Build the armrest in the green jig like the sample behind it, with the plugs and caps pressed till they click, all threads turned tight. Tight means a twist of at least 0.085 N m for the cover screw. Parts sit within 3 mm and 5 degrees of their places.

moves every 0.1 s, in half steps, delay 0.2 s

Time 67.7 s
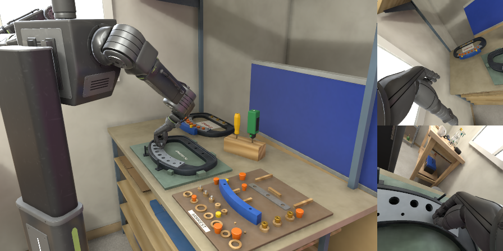C519 R466640571500600500400500506000t512534605i520540605m505544605r492534554l482533549e492566505 L371532606501600501446501416081t513510603i518411604m503410605r489410602l476412586e300520549

hold
Rl500500499
Rt501500499i500502500m500502500l501500500
Rt501495500i500508501m500506500r499500501l500500501
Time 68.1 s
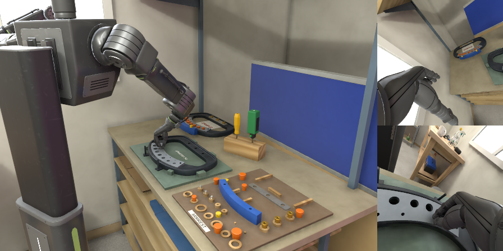C519 R466641571500600500400500506000t512534605i520540605m505544605r492534554l482533549e492566505 L371532606501600501446501416081t513510603i518411604m503410605r489410602l476412586e300520549

Rt501492500i500512501m500508501
Ri500512500m500507500r500500502
Rt500495500i500508500m500505501
Ri500503500m500502500
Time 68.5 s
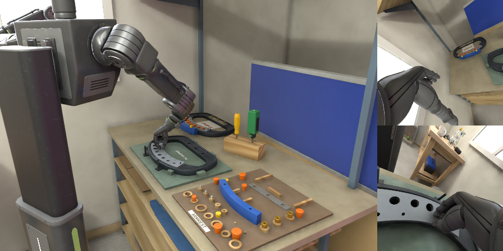C519 R466641571500600500400500506010t513528605i520550606m505551605r491534555l482533550e492566505 L371532606501600500446501416081t513510603i518411604m503410605r489410602l476412586e300520549

hold
Ri500499500
R500500496
R500498496
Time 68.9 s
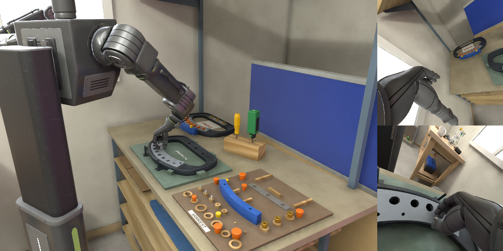C519 R466641571500600500400500506014t513526604i520553605m505553605r492534556l482533550e492566505 L371532606501600501446501416081t513510603i518411604m503410605r489410602l476412586e300520549

R500490496
R500480498
R502468504
R502460510
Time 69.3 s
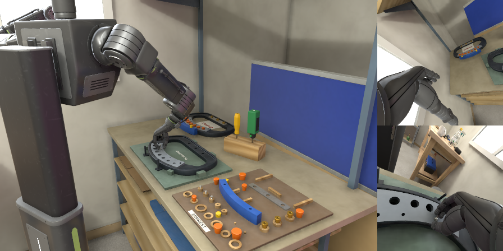C519 R466640571500600500400500506014t513526604i520553605m505553605r492534556l482533550e493566505 L371532606501600501446501416081t513510603i518411604m503410605r489410602l476412586e300520549

R501458514
R499460514
R500470510
hold
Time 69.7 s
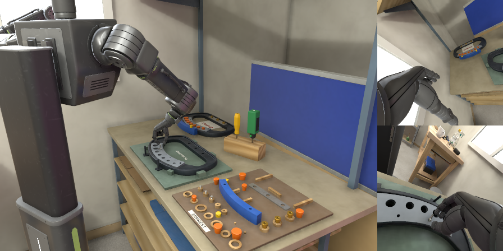C519 R466634573500600500400500506014t513526604i520553605m505553605r492534556l482533550e494564506 L371532606501600501446501416081t513510603i518411604m503410605r489410602l476412586e300520549

hold
hold
hold
hold
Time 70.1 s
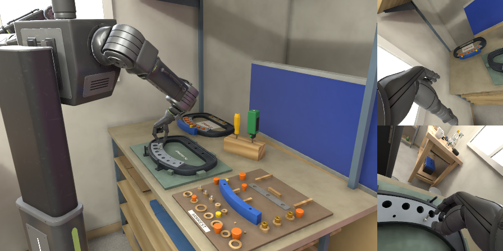C519 R466632574500600500400500506014t513526604i520553605m505553605r492534556l482533550e495564506 L371532606501600501446501416081t513510603i518411604m503410605r489410602l476412586e300520549

R502514488t500499500i500501500m500501500
R505528478
R507538474500500498500
R505536478
R505532484
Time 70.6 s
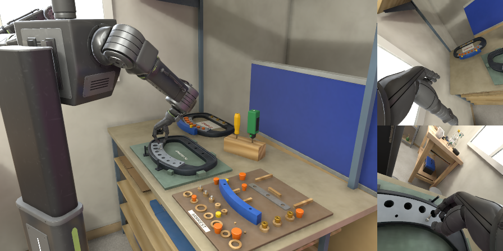C519 R467636572500600500400500506016t513525604i520554605m505554605r492534556l482533550e495565505 L371532606501600501446501416081t513510603i518411604m503410605r489410602l476412586e300520549

R502528490
hold
R500510496
hold
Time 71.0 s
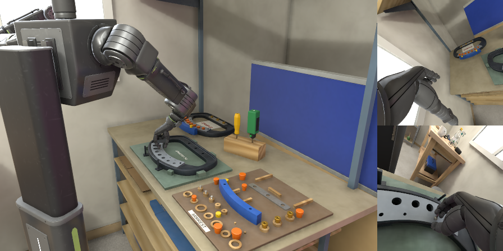C519 R467640570500600500400500506016t513525604i520554605m505554605r492534556l482533550e493567504 L371532606501600501446501416081t513510603i518411604m503410605r489410602l476412586e300520549

hold
hold
Rt500505500i500495500m500496501
hold
Rt500505500i500494500m500496500
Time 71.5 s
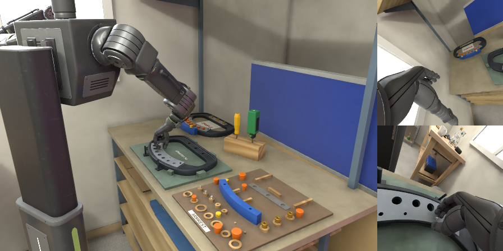C519 R467640570500600500400500506016t513525604i520554605m505553605r492534556l482533550e493567504 L371532606501600501446501416081t513510603i518411604m503410605r489410602l476412586e300520549

Rt500505500i500494500m500494500
Rt500504500i500494500m500494500
Rt500504500i500494500
Rt500505500m500495500
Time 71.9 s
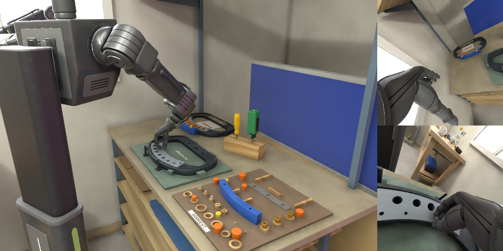C519 R467641570500600500400501506003t513531605i520547606m505548606r492534556l482533550e493567504 L371532606501600501446501416081t513510603i518411604m503410605r489410602l476412586e300520549

Rt500501499i499498499m500499499
Rt500502499m500499499r500500499
Rl501500499
Rr500500498
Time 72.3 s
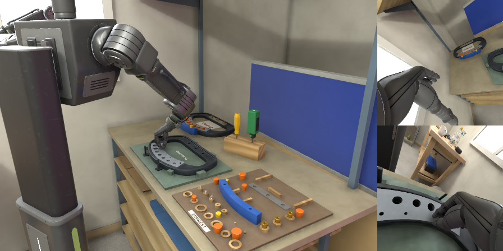C519 R467641570501600500400501506000t513533605i520542605m505544606r492534556l482533550e493567504 L371532606501600501446501416081t513510603i518411604m503410605r489410602l476412586e300520549

hold
hold
R498498500
R496496500
R494496502
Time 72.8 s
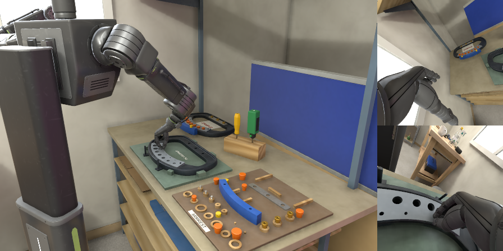C519 R467641570501600500400501506000t513533604i520543605m505544605r492534554l483533549e493567504 L371532606501600501446501416081t513510603i518411604m503410605r489410602l476412586e300520549

R494496500502500502500
R496500500t499502499
R498502498
R500504498500500500500
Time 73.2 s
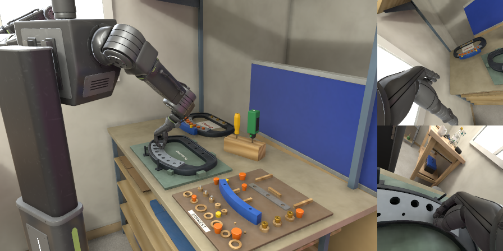C519 R466640571500600500400500506000t513533604i520543605m505544605r492534554l483533549e492567505 L371532606501600501446501416081t513510603i518411604m503410605r489410602l476412586e300520549

Rt500501500
R500500496m500498499
Rm500499499
hold
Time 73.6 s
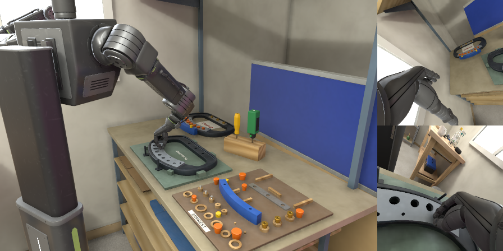C519 R466641571500600500400500506000t513533604i520543605m505544605r492534554l483533549e492567505 L371532606501600501446501416081t513510603i518411604m503410605r489410602l476412586e300520549

Rt500502499
hold
Rt500501500
Rt500499500i500501500m500501500
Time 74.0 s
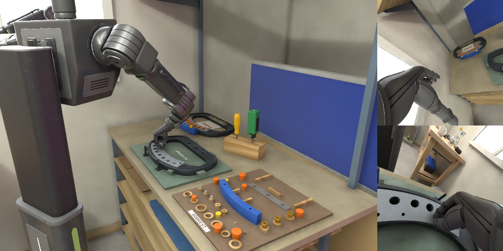C519 R466641571500600500400500506000t513533604i520543605m505544605r492534554l483533549e492567505 L371532606501600501446501416081t513510603i518411604m503410605r489410602l476412586e300520549

Rt500498500i500502500
Rt500497500i500503500m500503500
Rt500497500i500503500m500503500
Rt500494500i500508500m500507500
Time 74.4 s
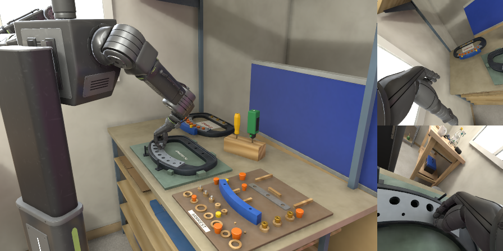C519 R466641571500600500400500506002t513531604i520545605m505545605r492534554l483533549e492567505 L371532606501600501446501416081t513510603i518411604m503410605r489410602l476412586e300520549

Rt500496500i500509500m500508501r500500501l500500501
R500498498i500507500
Ri500503500m500503500
Rr500500501
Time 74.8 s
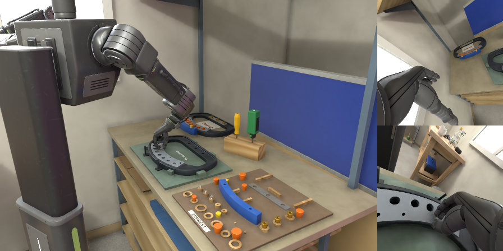C519 R466641571500600500400500506013t512527604i520553605m505553605r492534554l482533549e492567505 L371532606501600501446501416081t513510603i518411604m503410605r489410602l476412586e300520549

Ri500499500m500499500
hold
R500490498
R500480498
R502468504e518486503
R502460510e516482507
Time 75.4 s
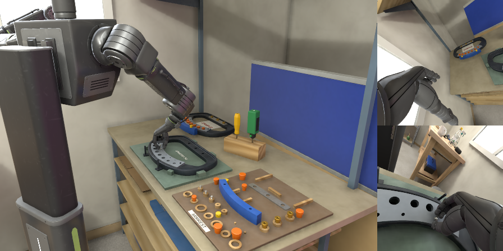C519 R466639571500600500400500506014t513526604i520552605m505553605r492534555l482533550e492567505 L371532606501600501446501416081t513510603i518411604m503410605r489410602l476412586e300520549

R501458514e512480510
R500460512e508482510
R502472508
hold
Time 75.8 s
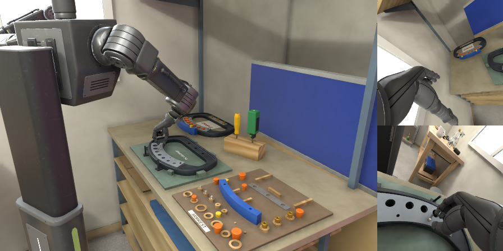C519 R466634573500600500400500506014t513526604i520552605m505553605r492534555l482533550e495564506 L371532606501600501446501416081t513510603i518411604m503410605r489410602l476412586e300520549

R500492500
hold
hold
hold
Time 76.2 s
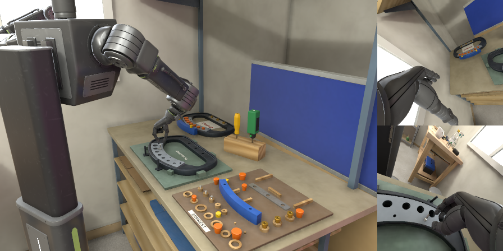C519 R466632574500600500400500506014t513526604i520552605m505553605r492534555l482533550e495563506 L371532606501600501446501416081t513510603i518411604m503410605r489410602l476412586e300520549

hold
Rt500496501i500506502m500497498
Rt500485502i499517503m499488488
Rt500473501i496529501m499483472
Rt500468498i496530497m500487463
Rt500475497i495521496m501497472
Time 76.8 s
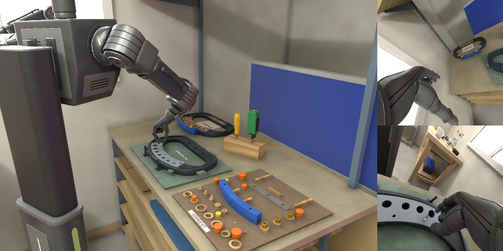C519 R466632574500600500400500506028t512514606i519568608m504541593r492534555l482533550e495563506 L371532606501600501446501416081t513510603i518411604m503410605r489410602l476412586e300520549

Rt500486497i496510497m501501484
hold
Rm500499497
R500498496500502500500t500507501i499498501
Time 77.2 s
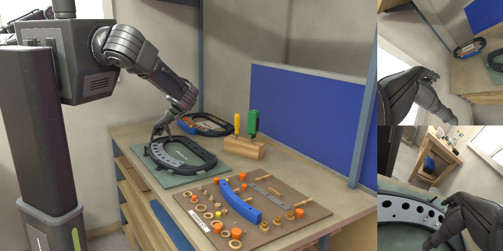C519 R466632574500600500400500506060t513490603i513589604m505537564r492534555l482533550e495563506 L371532606501600501446501416081t513510603i518411604m503410605r489410602l476412586e300520549

R500498496500514500500t500510498i499492501m500500499
R500498494500530500500t500514494i500489497
R500500492502542500500t500513487i500488491
R500500490502548500500t500511488i500492489
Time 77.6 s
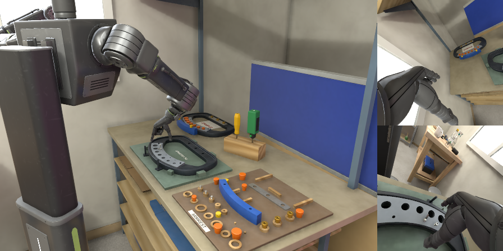C519 R466632574500600500401500511046t513500602i512581606m505537562r492534555l482533550e496564505 L371532606501600500446501416081t513510603i518411604m503410605r489410602l476412586e300520549

R500500490502550502500t501511492i500491488
R498498492500550502500t502511497i501490494
R498500492500550502500i501489496
R498500492500550500500t501506500i501491499
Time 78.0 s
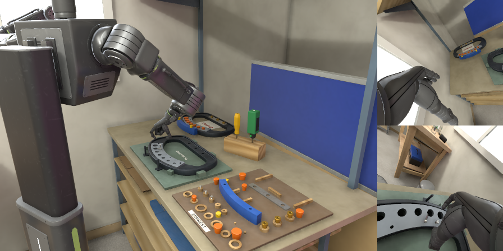C519 R466632573500600500407500537026t513514591i513568593m505537562r492534555l482533550e501566497 L371532606501600501446501416081t513510603i518411604m503410605r489410602l476412586e300520549

R500500492500550500500t501509500i502489500
R500500492500550500500t500499500i500499500e519504467
R498500492502552500500t500498499m500500499r500500499l500500499
R498500492502552500500t499497500i500496500m500500501r499500500l500500501
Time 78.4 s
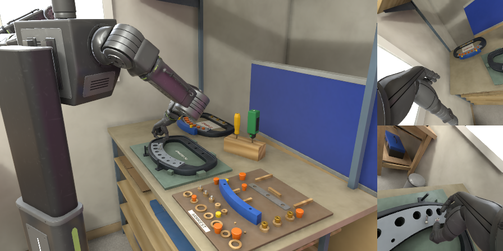C519 R466632572500600500420501560012t514522591i515557592m505537562r492534555l482533550e504568491 L371532606501600500446501416081t513510603i518411604m503410605r489410602l476412586e300520549

R498500494502550502500t500502500i501495500m500500501
R498500494502550502500t500504500r500500501l500500501
R498502494500550502500t500505500i500497500
R498502496500552500500t501504500
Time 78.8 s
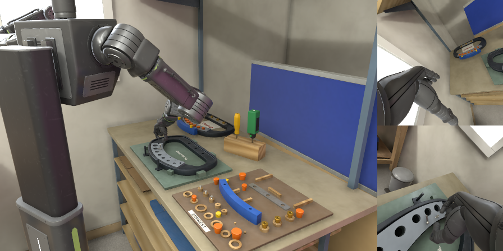C519 R466633571500600500439500579012t514521591i515554592m505537563r491534555l482533550e506570486 L371532606501600501446501416081t513510603i518411604m503410605r489410602l476412586e300520549

R500502496500552500500i500499500m500500499
R500502496502552500500t500500499i500499499
R500502496502550500500r500500499l500500499
R500502496502550500500t500501500l500500499
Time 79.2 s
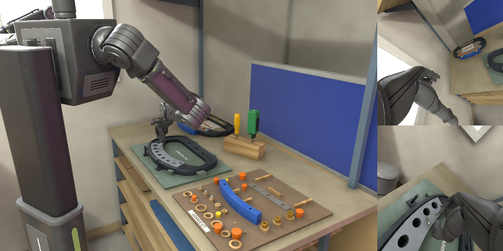C519 R466633571500600500466500594007t515524590i515553592m505537562r492534556l482533550e503574482 L371532606501600500446501416081t513510603i518411604m503410605r489410602l476412586e300520549

R500502496500552500500t500501500i500499500
R500502496500552500500t500501500m500500499
R502504496500552500500r500500499l500500499
R500504496502550500500t500501500i500501500m500500501r500500501l500500501
